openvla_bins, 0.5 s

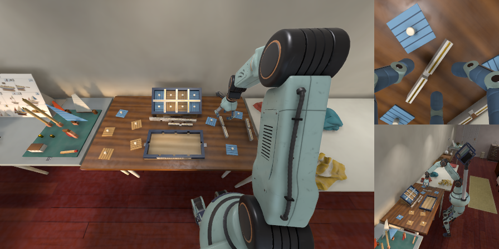R 238 -63 800, 0 51 86, 98 -15 9, 51, tips 0 -41 147, 26 15 147, -26 15 147. Base. Camera 713, 0 -58 -82

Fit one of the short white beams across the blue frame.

134 146 148 113 133 138 47 128 134 127 125 126 127 131 126 127 128 128 128
